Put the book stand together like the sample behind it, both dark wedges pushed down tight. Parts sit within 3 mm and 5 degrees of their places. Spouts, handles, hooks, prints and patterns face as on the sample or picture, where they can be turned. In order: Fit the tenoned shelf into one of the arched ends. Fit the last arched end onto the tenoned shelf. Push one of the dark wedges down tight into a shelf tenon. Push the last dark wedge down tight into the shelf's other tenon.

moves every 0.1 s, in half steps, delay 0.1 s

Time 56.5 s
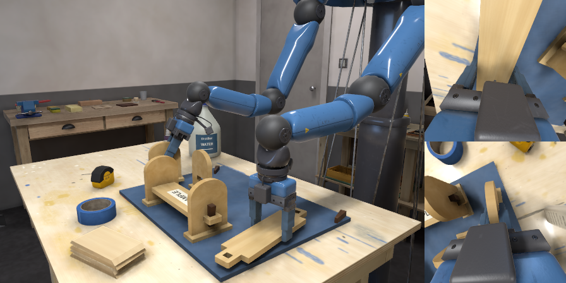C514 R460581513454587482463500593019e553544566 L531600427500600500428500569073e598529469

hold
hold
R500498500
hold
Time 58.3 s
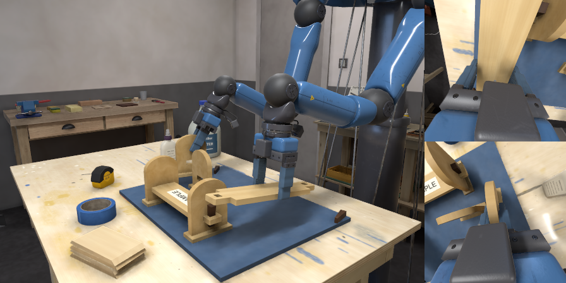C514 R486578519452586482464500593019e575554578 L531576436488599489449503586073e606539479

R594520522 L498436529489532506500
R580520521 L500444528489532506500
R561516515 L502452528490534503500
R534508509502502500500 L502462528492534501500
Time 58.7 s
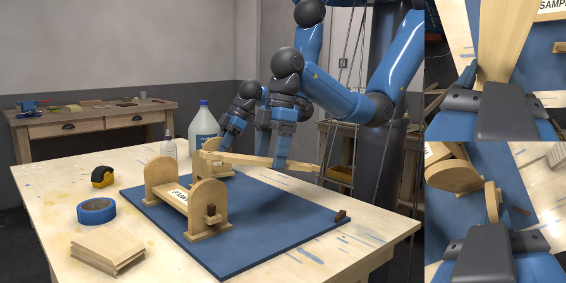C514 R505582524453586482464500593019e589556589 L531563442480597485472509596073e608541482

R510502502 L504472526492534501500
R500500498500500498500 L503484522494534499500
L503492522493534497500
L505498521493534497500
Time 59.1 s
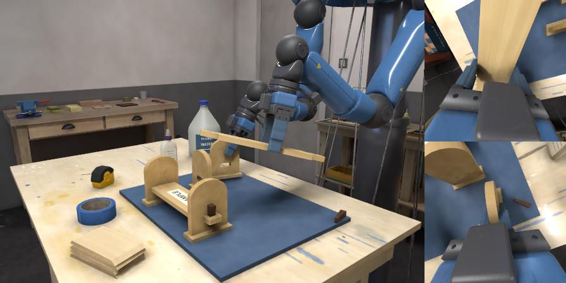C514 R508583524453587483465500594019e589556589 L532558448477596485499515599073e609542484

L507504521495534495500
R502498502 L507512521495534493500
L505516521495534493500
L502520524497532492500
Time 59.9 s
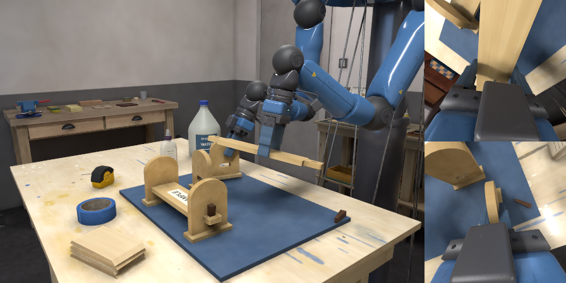C514 R508583524453587483465500594019e589556589 L532566458481598491551517584073e611544488

L493536533499534492500
L489540534501532490500
L487544536501532490500
L485548537501534490500
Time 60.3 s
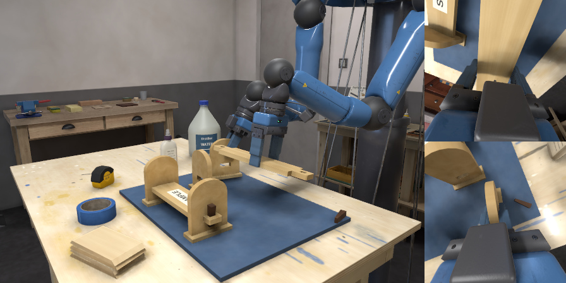C514 R508583524453587483465500594019e589556589 L530575465487599495572513568073e610544490

L483550539502534488500
L483550539502532488500
L483548539502530490500
L487540532503526492500
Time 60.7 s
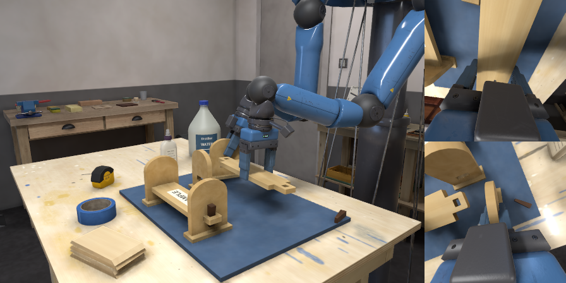C514 R508583524453587483465500594019e589556589 L527587474496600498588504547073e605542492

L489528524501520494500
L496516513501512496500
hold
L500496502
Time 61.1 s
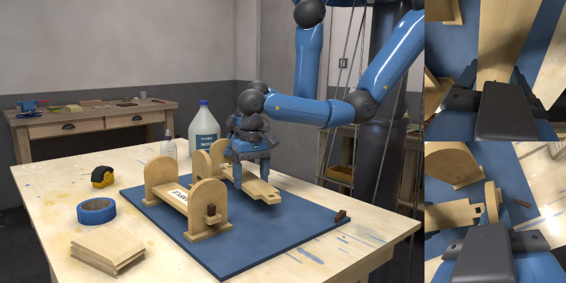C514 R508583524453587483465500594019e589556589 L525593478501600500594499535073e603540493

hold
R502498500
R506498489
R511500478
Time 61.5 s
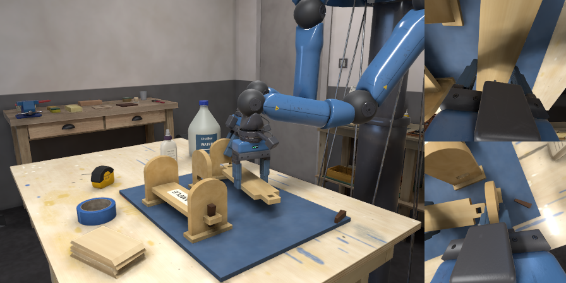C514 R508583524453587483465500594019e589556589 L525593478500600500594500535073e603540493

R511500478
R510498482500502502500
R508498483
R506498485500500500500
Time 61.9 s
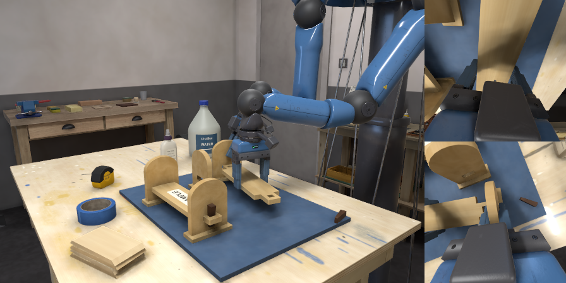C514 R510583519452586484466499594019e588556587 L525593478501600500594500535073e603540493

hold
R505498491
hold
hold
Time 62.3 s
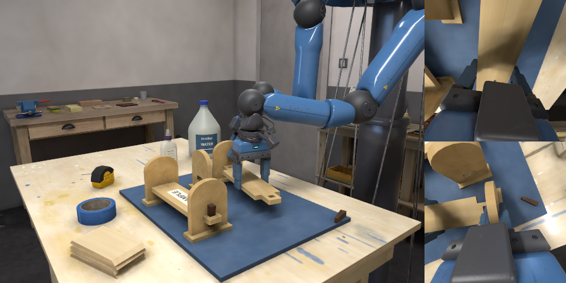C514 R510583519452586485466497594019e587556587 L525593477501600499594500535073e603540493

R499496504
R496496513
R493498521
R493498521
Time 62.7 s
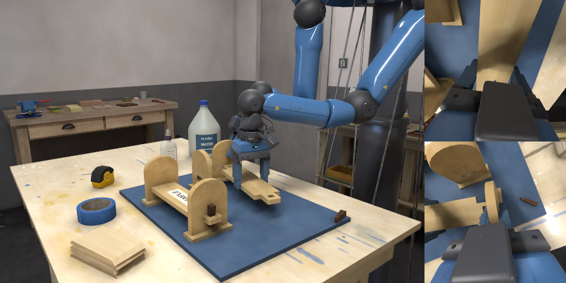C514 R509583521453586483466499594019e588556588 L525593478500600500594500535073e603540493

R496498513
hold
hold
hold
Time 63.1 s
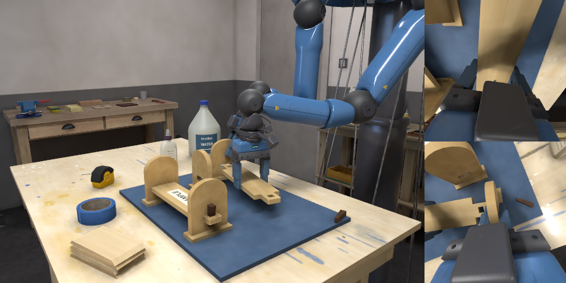C514 R509583523453586483466499594019e589556589 L525593478500600500594500535073e603540493

R505498491
R509496480
R509496478
R507498481
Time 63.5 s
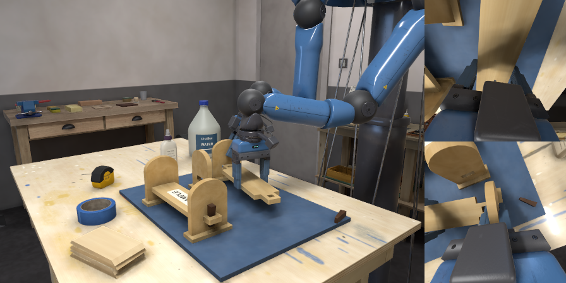C514 R510583519452586483466499594019e588556587 L525593478500600500594500535073e603540493

hold
R503498495498498498500
hold
hold
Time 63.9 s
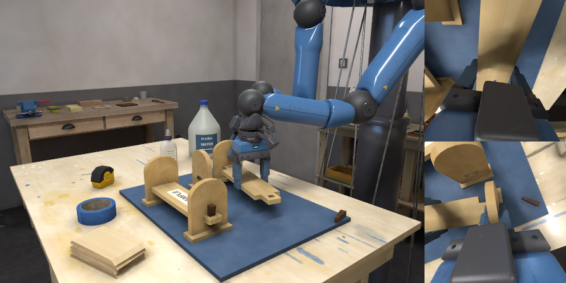C514 R510583518453587483465499594019e587556587 L525593478501600500594500535073e603540493

R497498508
R495498519
R492500525
R492500525
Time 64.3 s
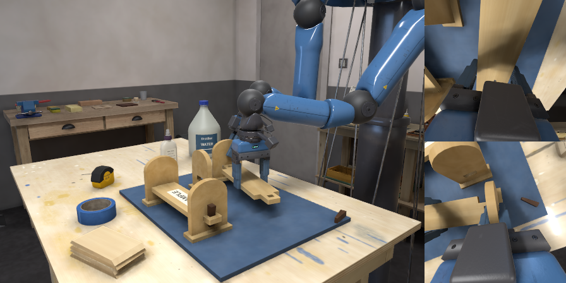C514 R509583521453587482465500594019e588556588 L525593478500600500594500535073e603540493

R496498515
hold
hold
hold
hold
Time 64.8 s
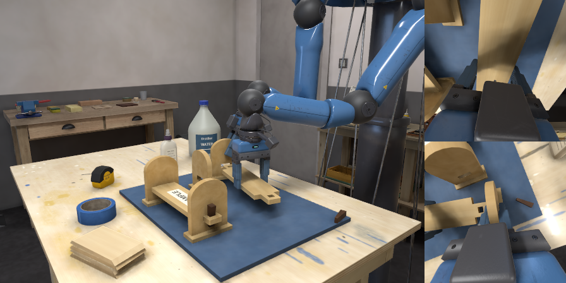C514 R509583523453587483465500594019e589556589 L525593478500600500594500535073e603540493

R504498489500500502500
R509498478
R511498476
R509498478
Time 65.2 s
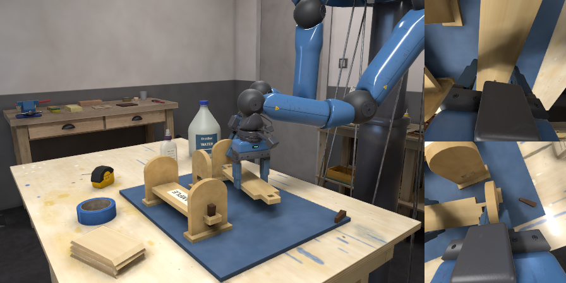C514 R510583519452586483465499594019e588556587 L525593478500600500594500535073e603540493

R506498487
hold
hold
hold
R497498508
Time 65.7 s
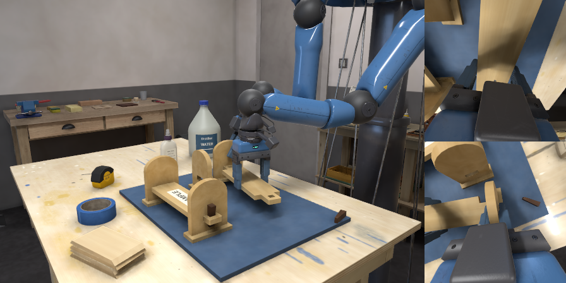C514 R511583518452586484465499594019e587556587 L525593478501600499594500535073e603540493

R493498519
R492500525
R492500525
R496498515
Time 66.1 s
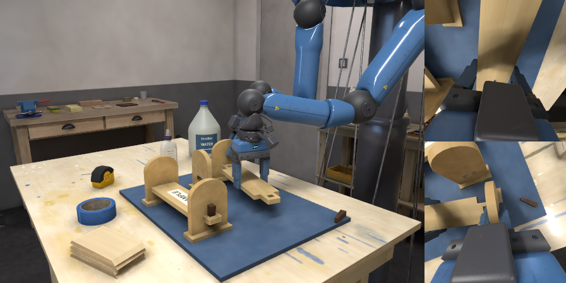C514 R509583522453586482465500594019e589556589 L525593478500600500594500535073e603540493

hold
hold
hold
hold
R505498491
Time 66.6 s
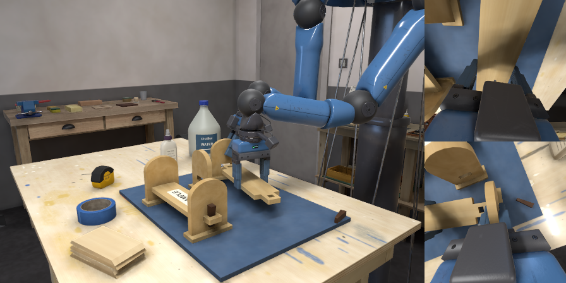C514 R509583523453586483465500594019e589556589 L525593478500600500594500535073e603540493

R509498480500502500500
R511498476
R509500478
hold
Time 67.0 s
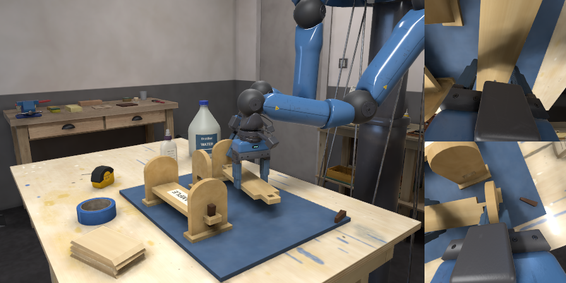C514 R510583519452586484466499594019e587556587 L525593478501600500594500535073e603540493

hold
R502498498498498498500
hold
hold
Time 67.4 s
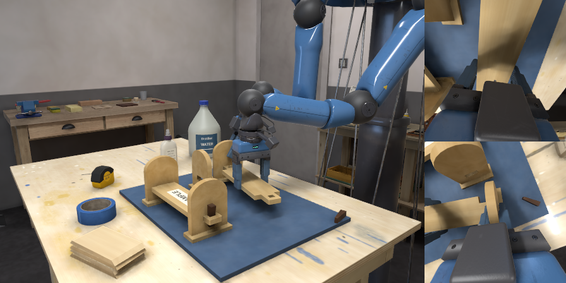C514 R511583518453587484466499594019e587556586 L525593478501600499593500536073e603540493

R497498508
R495498519
R492498527
R492498527
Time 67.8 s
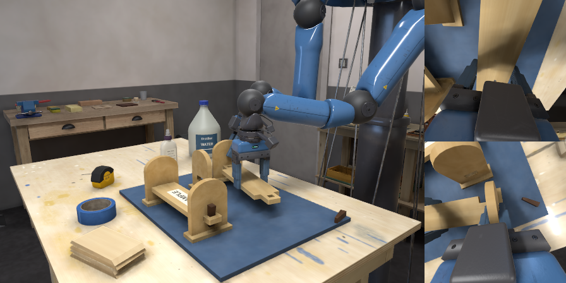C514 R510583520453587482465501594019e588556588 L524593479500600500594500535073e603540493

R496498515
hold
hold
hold
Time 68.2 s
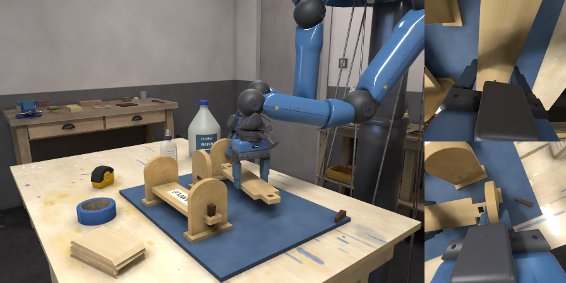C514 R509583523453587483465500594019e589556589 L525593478500600500594500535073e603540493

hold
R504500489
R509500478
R511498476500500502500
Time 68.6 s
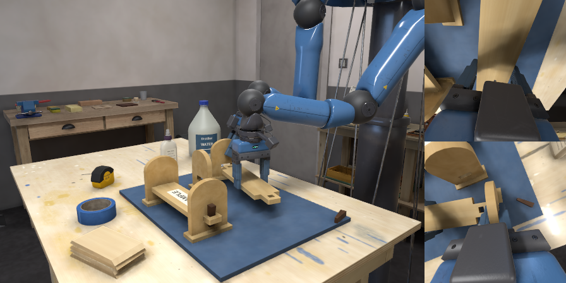C514 R509583521453587483465500594019e588556588 L525593478500600500594500535073e603540493

R509498480
R506498487
hold
hold
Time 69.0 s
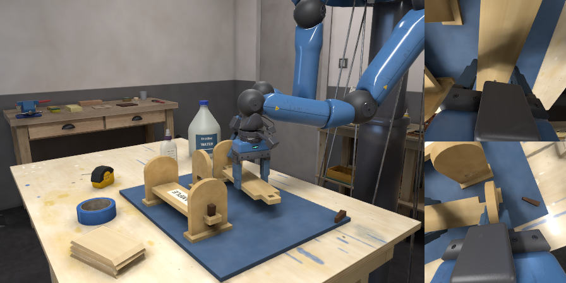C514 R511583518452586484466498594019e587556587 L525593478501600499593500535073e603540493

hold
R498498510
R493498519
R492500525
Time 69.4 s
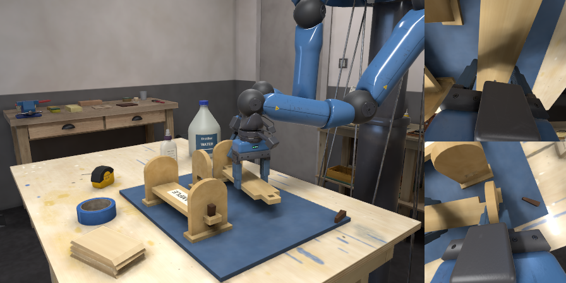C514 R510583519453586482465500594019e588556588 L524593479500600500594500535073e603540493

R492500525
R496498515
hold
hold
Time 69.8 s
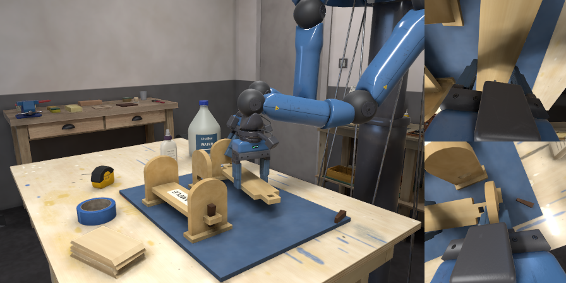C514 R509583523452586483465499594019e589556589 L525593478500600500594500535073e603540493

hold
hold
R504498489
R509498478
R509498476500500498500
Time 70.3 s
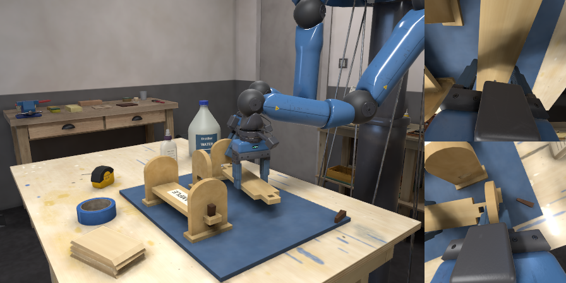C514 R509583521452586483465499594019e588556588 L525593478500600500594500535073e603540493

R507498481
R506498489
hold
hold
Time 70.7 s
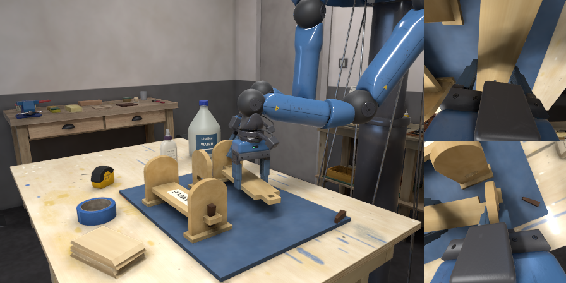C514 R510583518453587484466499594019e587556586 L525593478501600500594500535073e603540493

hold
R497498508
R493498519
R492500525
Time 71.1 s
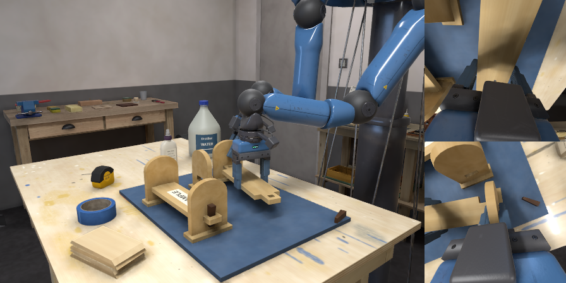C514 R510583519453587482465500594019e588556587 L525593479500600500593500536073e603540493

R492500525
R496498515500500502500
hold
hold
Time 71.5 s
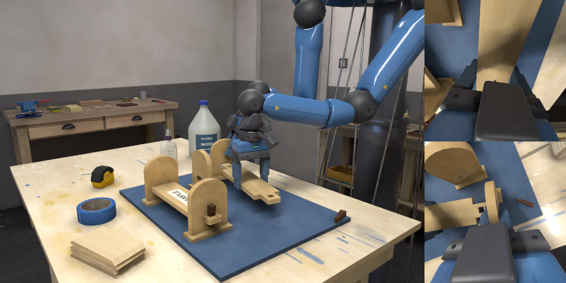C514 R509583523453586483465500594019e589556589 L525593478500600500594500535073e603540493

hold
hold
R506498489
R511498478
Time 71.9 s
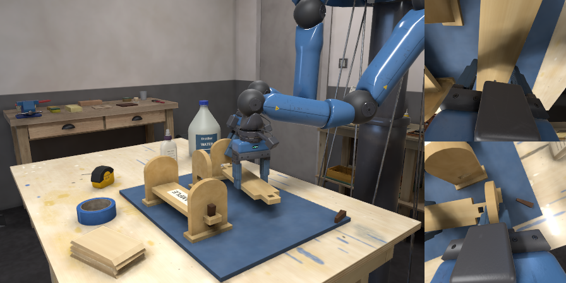C514 R509583522453586483465500594019e589556588 L525593478500600500594500535073e603540493

R511498476
R509498478
hold
hold
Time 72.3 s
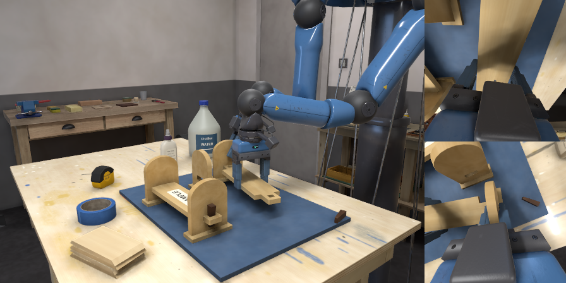C514 R511583518452586484466499594019e587556587 L525593478501600500594500535073e603540493

R502498498
hold
R503498495
R509498476
R516498457
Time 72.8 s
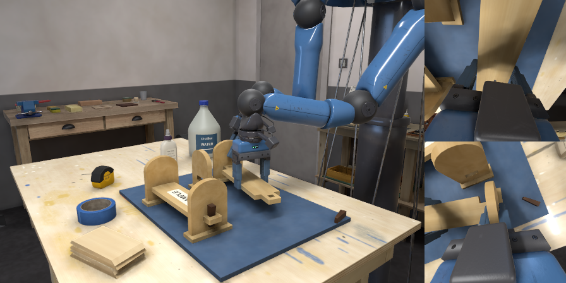C514 R511583517452586484466499594019e587556586 L525593478501600499594500535073e603540493

R521498448
R520498455 L499498504
R509496478
R500496502
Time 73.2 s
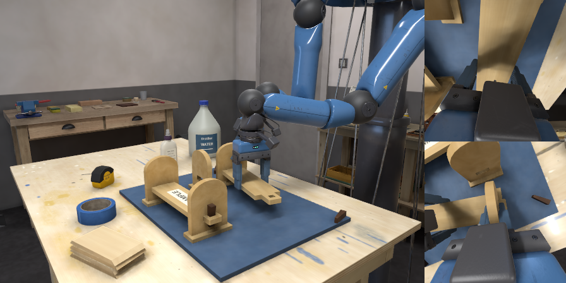C514 R514583509452586485466497594019e585555582 L525593477501600499594500535073e603540493

hold
hold
R502498500
hold
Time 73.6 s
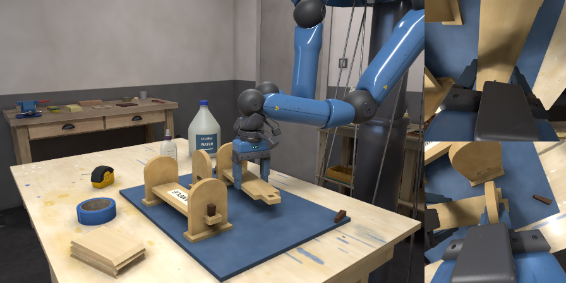C514 R513583510453586483465499594019e585555583 L525593478501600499594500535073e603540493

R502498498498498498500
R500498502492498497500
R501498504485500494500 L498498502500500500521
R501498504489500496500 L501498504
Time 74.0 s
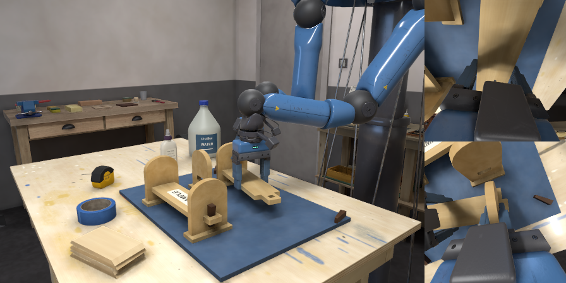C514 R513583510454586480465503594019e586555584 L525593478501600500594499535073e603540493

hold
hold
hold
hold
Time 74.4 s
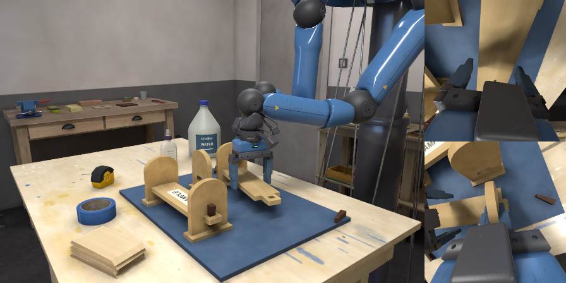C514 R513583511455587478465506593019e586555585 L525593478501600500594500535094e603540493

L500496500
L500472500
L496446503502500502466
L481440507509496505500
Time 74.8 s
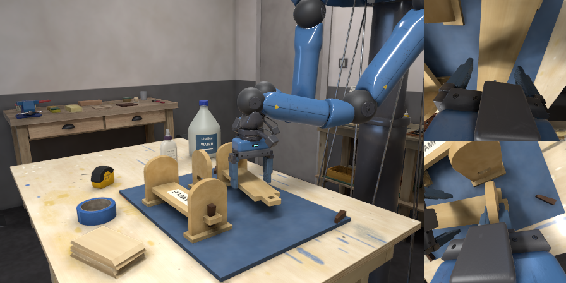C514 R513583510455587478465506593019e586555585 L524588478500600500594500535094e602539493

L461446512518494510500
L447456512524492513500
L440466515528490512500
L438468515528490514500
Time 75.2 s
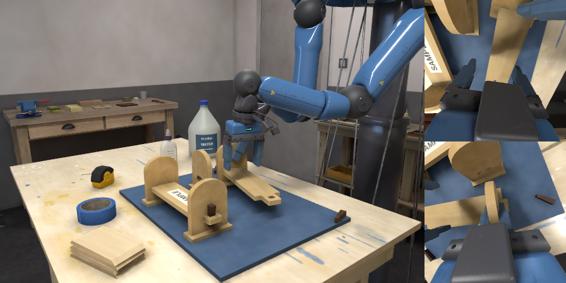C514 R513583511455586478465506593019e586555585 L515578481493599514591501540068e595533489

L440468515528490514500
L440468517528490514500
L442468517528492514500
L451472513522494513500
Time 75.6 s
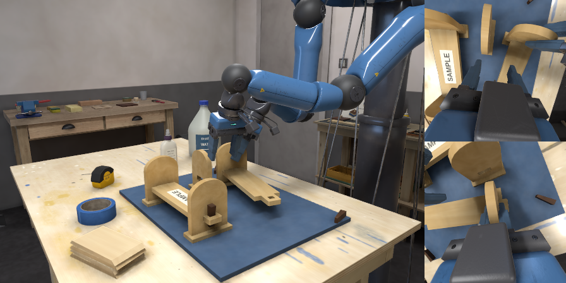C514 R513583510455587478465506593019e586555585 L501571484481592534588500547060e588526485

L465478507516494510500
L481488505509496505500
hold
hold
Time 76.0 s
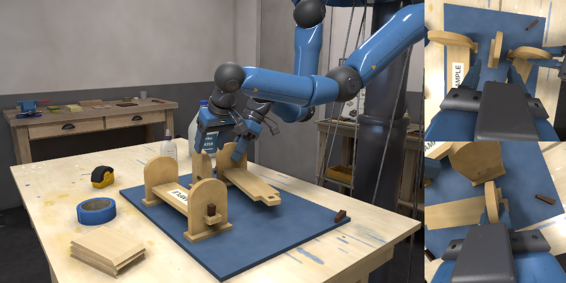C514 R513583510455587478465506594019e586555585 L494567486475587543587500550060e585522483

hold
hold
L496522515502500502474
L490544528
